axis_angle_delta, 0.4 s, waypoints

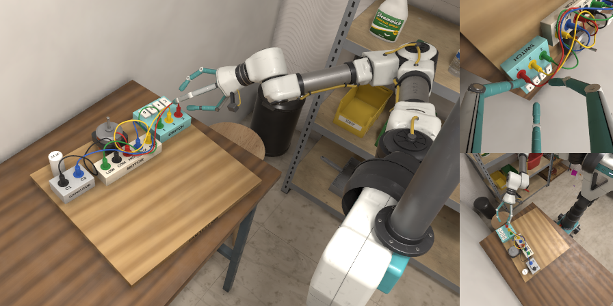R 637 -299 943, 70 27 -66, 61 24 75, 53, tips 0 -32 200, 29 17 200, -29 17 200. Camera 64 488 1807, 30 -60 -74, -81 -57 13

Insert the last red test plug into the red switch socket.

position: -4.6 0.7 8.3; rotation: -0.29 0.79 0.54 0.1; gripper: 5.1; thumb: 0.0 0.0 0.0; index: -0.1 -0.1 0.0; middle: 0.1 -0.1 0.0
